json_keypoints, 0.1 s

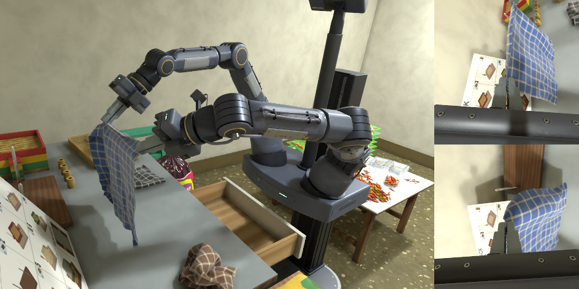R 744 -151 1099, 73 1 -68, -68 -2 -73, 2. L 743 88 1107, 52 -71 -48, -68 0 -74, 2. Base. Camera 997 675 1390, -57 -72 -39, -80 59 7
{"right": {"points": [656.6, -151.3, 1180.4, 752.0, -150.4, 1106.7, 737.0, -150.8, 1090.6]}, "left": {"points": [680.6, 172.6, 1164.3, 735.7, 87.7, 1098.9, 750.5, 87.8, 1114.9]}, "base": [0.0, 0.0, 0.000]}

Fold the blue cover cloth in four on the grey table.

{"right": {"points": [673.9, -151.5, 1176.8, 769.4, -150.5, 1103.5, 755.9, -150.8, 1088.7]}, "left": {"points": [698.9, 172.9, 1162.2, 755.1, 88.3, 1097.6, 768.8, 88.3, 1112.8]}, "base": [-0.1, 0.0, 0.000]}
